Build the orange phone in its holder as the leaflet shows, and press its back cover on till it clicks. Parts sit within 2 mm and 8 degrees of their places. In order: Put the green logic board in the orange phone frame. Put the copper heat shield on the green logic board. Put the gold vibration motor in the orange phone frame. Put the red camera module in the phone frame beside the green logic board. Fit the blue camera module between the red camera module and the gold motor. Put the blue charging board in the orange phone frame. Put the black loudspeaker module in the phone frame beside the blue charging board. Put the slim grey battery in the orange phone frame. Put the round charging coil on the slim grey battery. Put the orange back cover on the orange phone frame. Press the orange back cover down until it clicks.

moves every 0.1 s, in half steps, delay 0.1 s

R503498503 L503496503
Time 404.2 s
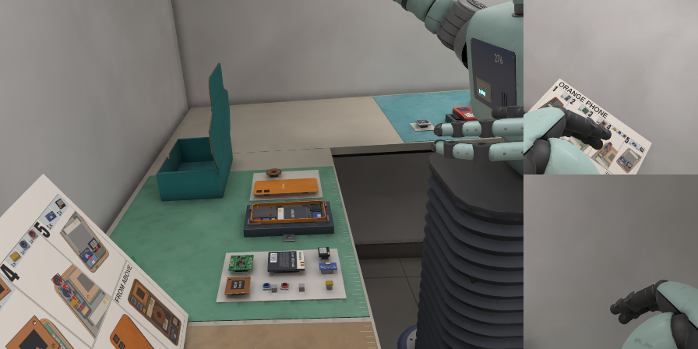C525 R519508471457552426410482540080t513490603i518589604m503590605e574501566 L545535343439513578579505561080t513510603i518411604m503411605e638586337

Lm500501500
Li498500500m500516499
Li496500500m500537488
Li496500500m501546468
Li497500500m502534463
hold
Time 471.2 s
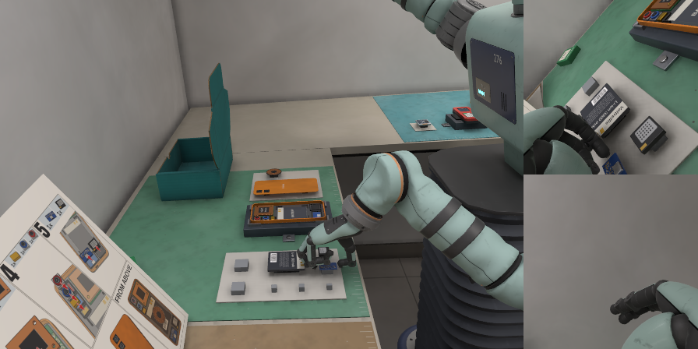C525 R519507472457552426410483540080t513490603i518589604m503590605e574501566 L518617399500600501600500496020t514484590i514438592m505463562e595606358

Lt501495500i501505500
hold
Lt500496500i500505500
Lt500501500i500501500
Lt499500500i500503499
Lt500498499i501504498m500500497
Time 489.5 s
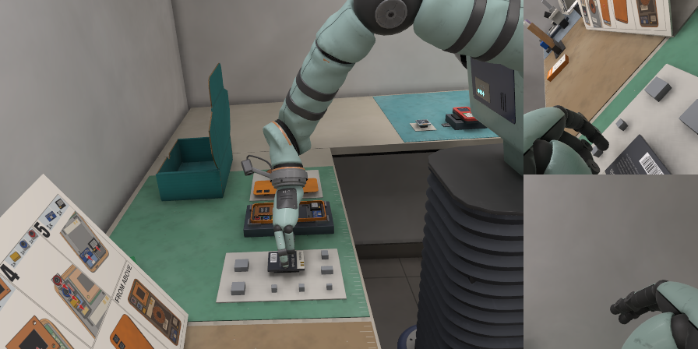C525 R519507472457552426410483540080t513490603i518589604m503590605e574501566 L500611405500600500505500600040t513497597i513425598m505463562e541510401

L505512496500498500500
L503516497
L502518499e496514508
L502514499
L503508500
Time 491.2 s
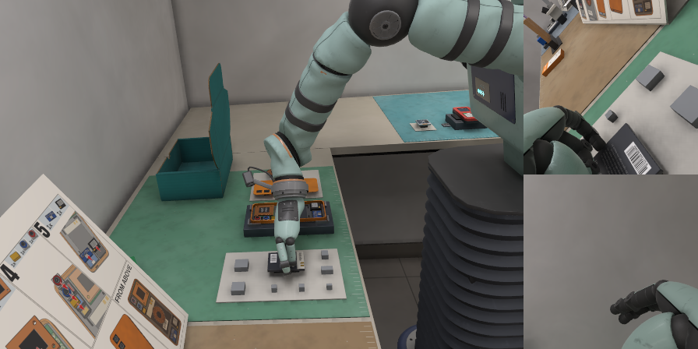C525 R519507472457552426410483540080t513490603i518589604m503590605e574501566 L501617404500600500504500600031t513490591i513429592m505463562e540514403

L502494499t500495499i501507497
L502484499m500500497
L501474502500502500500
L502468506500514500500i500505500m500500497
L503468510500528500500
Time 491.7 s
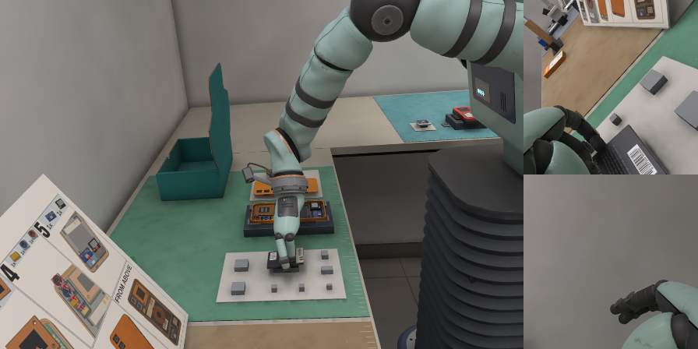C525 R519508472457552426410483540080t513490603i518589604m503590605e574501566 L500614404500600500504500600030t513489591i513431591m505463558e540512402

L507476518500544500500m500500498e509478482
L506484523500556497500e504492458
L505488527500566497500i501506499m500500498e499510433
L505492527503570497500e498524419
L505492527503570497500e502526421
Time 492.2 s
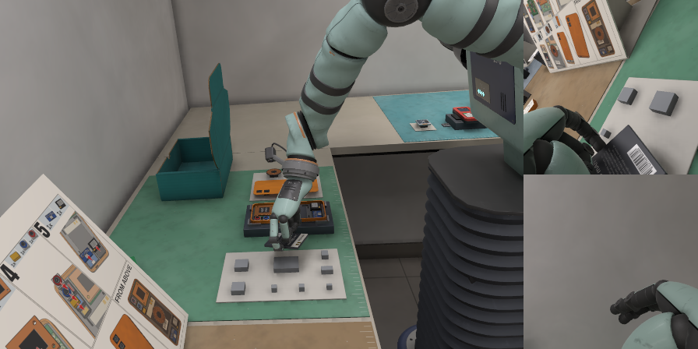C525 R519508472457552426410483540080t513490603i518589604m503590605e574501566 L502609410502600499548499588030t513489591i513431592m505463555e542508394

L506492529503572500500m500499499e503532425
L507494530504572499500e506530432
L504492530503572497500e509514448
L506496529503572497500
L506496529506572498500
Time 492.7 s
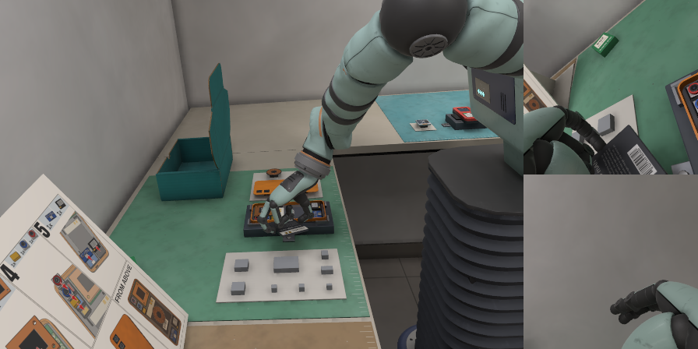C525 R519508472457552426410483540080t513490603i518589604m503590605e574501566 L502607419504600499593497537030t513489591i513431592m505462553e544513375

L507498528506572498500
L506498529505572496500
L506498529505572496500e507500486
L504498530506572498500e502494499
L506500529506572498500
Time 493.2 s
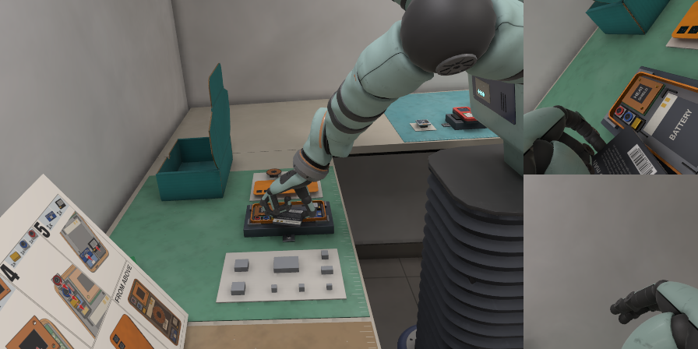C525 R519507471457552426410483540080t513490603i518589604m503590605e574501566 L504607427506600499595494469030t513489591i513431592m505462553e547516366

L509502529506570495500e492472540
L505500525506556498500e488474549
L498496520504542502500e491518502
L501498517503538500500e497566456
L507500515503540497500
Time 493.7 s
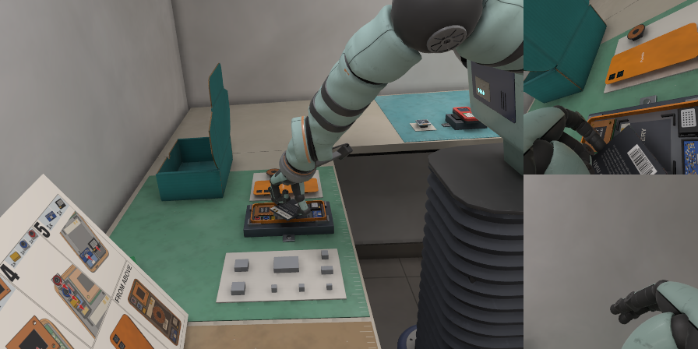C525 R519507472457552426410483540080t513490603i518589604m503590605e574500566 L504608434508600499563495422030t513489591i513431592m505462553e546513371

L506500516506550498500
L505502522507556499500
L505502522506552498500
L507502521506546498500
L506502516504538499500
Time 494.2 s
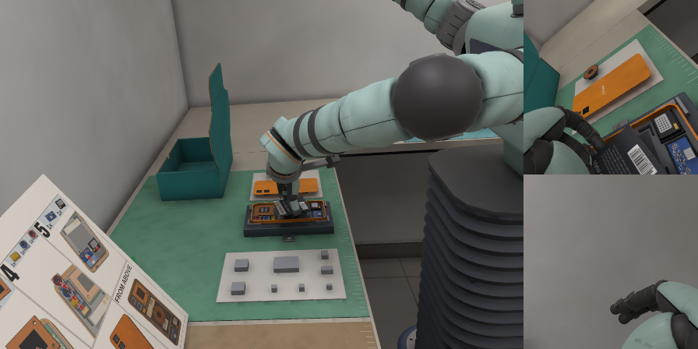C525 R519507471457552426410483540080t513490603i518589604m503590605e574501566 L505609439510600499521497402030t513489591i513431592m505462553e544535363

L503504513503530500500
L502504509503520500500
L504504505503512500500
hold
hold
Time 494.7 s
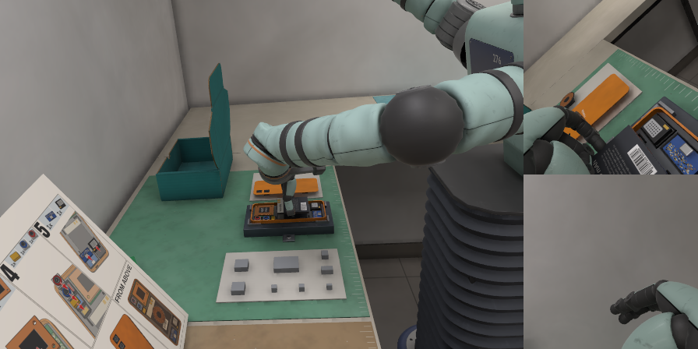C525 R519507472457552426410483540080t513490603i518589604m503590605e574501566 L506610443511599500496501400030t513489591i513431592m505462553e542543367

L500502500498500501500
L499506498
L500506497
L500504497
hold
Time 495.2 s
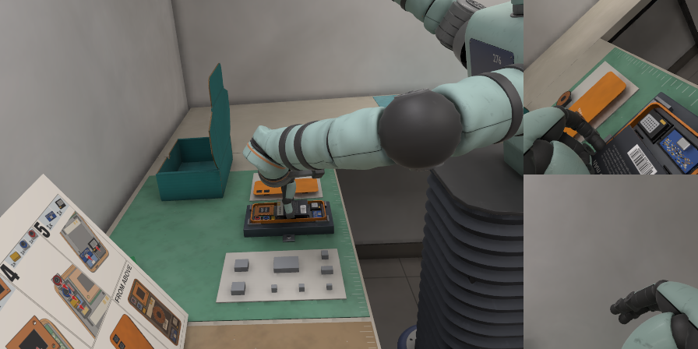C525 R519507472457552426410483540080t513490603i518589604m503590605e574501566 L505612442510599500495500400030t513489591i513431592m505462553e542544367

hold
hold
Lt500498499i500503500
Lt499500500i500501500
Lt500501500i500499501
Lt500502500i500498502
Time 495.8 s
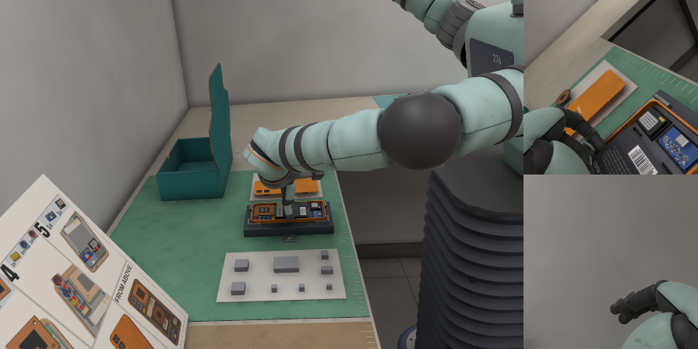C525 R519507472457552426410483540080t513490603i518589604m503590605e574501566 L505613442510599500496500400031t513490592i513430592m505462553e542545367

Lt500503501i500497504
Lt500504503i500497505m500500501
Lt500504504m500501502
Li500497502
L503498500t500504502i500496501
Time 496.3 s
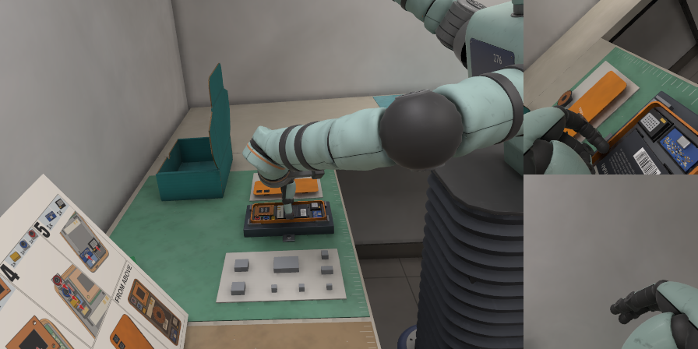C525 R519507472457552426410482540080t513490603i518589604m503590605e574501566 L505612442510599500496500400034t513493594i513429597m505463555e542544367

L503490500i500495501
L503478500t500504501e497484505
L503468500t500502500i500497500
L504472499t500500499i500501498m500500503
L504486499t500499499i500502498m500500505
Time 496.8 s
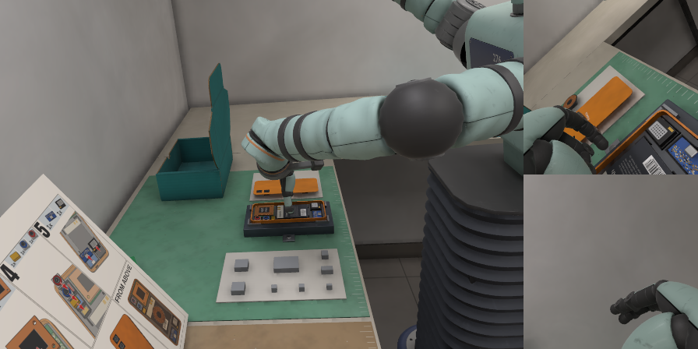C525 R519508472457552426410483540080t513490603i518589604m503590605e574501566 L505607442510599500496500400040t513497596i513424598m505463555e542541367

Lm500500505
Lt500499500i500501499m500500504
hold
Le500518500
Lm500500501e503546495
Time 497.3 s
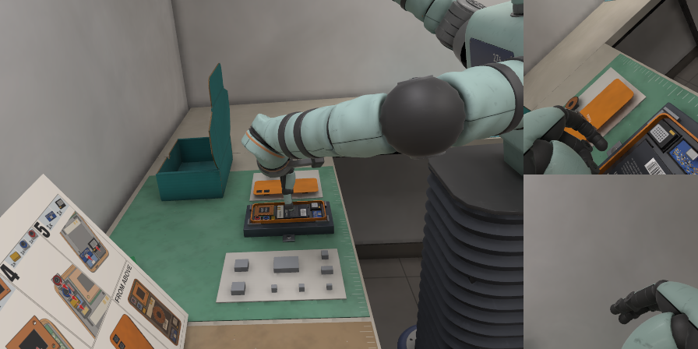C525 R519508472457552426410483540080t513490603i518589604m503590605e574501566 L505607442510599500496500400037t513495595i513427596m505464562e542540367

Le508568494
L503498500e510576497
L503498500500500500500e511578504
Le512578511
Le515578518
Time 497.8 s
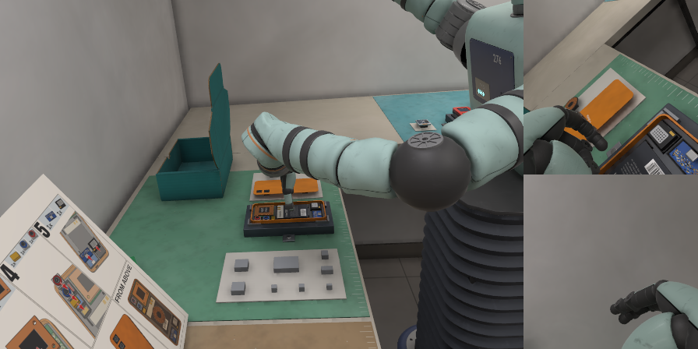C525 R519508472457552426410483540080t513490603i518589604m503590605e574501566 L505607442510599500495500400037t513495595i513427596m505464562e545557365

Le516578528
Le517576536
Le517572543
L500496500e515562547
Le508536532
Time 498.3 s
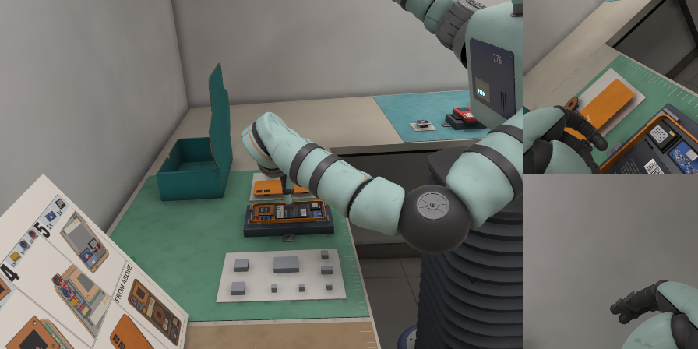C525 R519507472457552426410483540080t513490603i518589604m503590605e574501566 L505607442511599500496500400037t513495595i513427596m505464562e550578372

hold
hold
hold
L501494514498496501500t500496496i500504496
L498490533498488501500t500498500i500503500
L493490555498480504500t500495500i500505500m500500498
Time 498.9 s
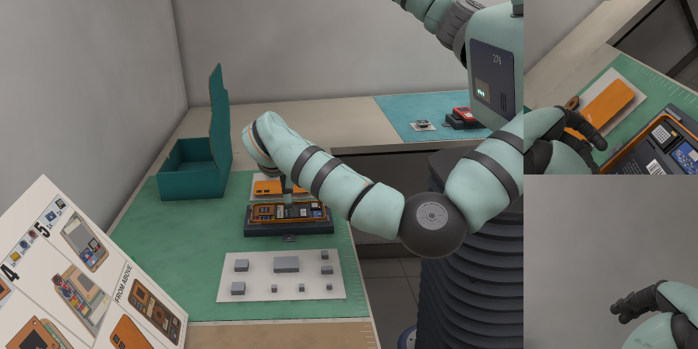C525 R519507472457552426410483540080t513490603i518589604m503590605e574501566 L505606443510599499497500400035t513494594i513428595m505464562e551582376

L490492579498474504500t500499498i500501498m500499500
L488494598499466506500t500499500i500501499m500499500
L486496608498462507500t500498500i500502499m500500498e488504577
L485500611498460507500t500500498i500498500m500500501e492500584
L488502611499460508500t500498498i500500499m500501500e492492584
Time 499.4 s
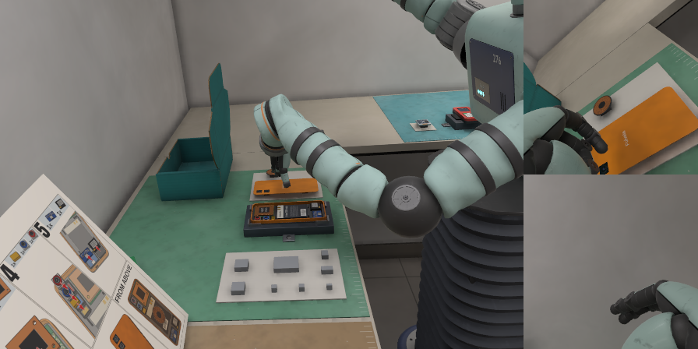C525 R519508472457552426410483540080t513490603i518589604m503590605e574501566 L502605466507600499524498403030t513491594i513432593m505463561e548582391

L489504605499464508500t500496499i500503499m500500498e489476574
L488510595501466507500t500501499i500499499m500500501e493474573
L488514580501470507500i500498499e501482570
L493516563502478506500
L496516539501486504500
